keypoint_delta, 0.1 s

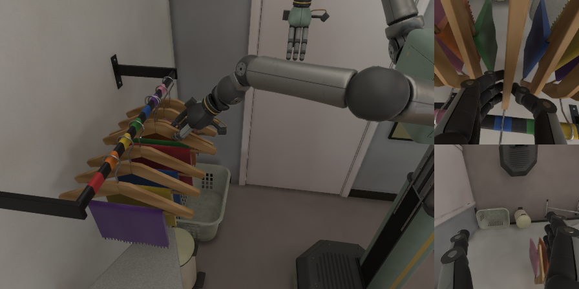R 288 339 1037, 0 100 0, -16 0 -99, 126, tips 0 -75 145, 23 74 147, 0 74 147, -23 74 147. L -122 488 701, -69 71 17, -19 4 -98, 6, tips 0 14 144, 23 -9 147, 0 -10 147, -23 -11 147. Base. Camera 1729, 0 60 80, 100 0 0

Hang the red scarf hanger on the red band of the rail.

R500500500500500500500500500 L509498499500500506498500494t500474486i500515493m500514494r500514494 B500500500
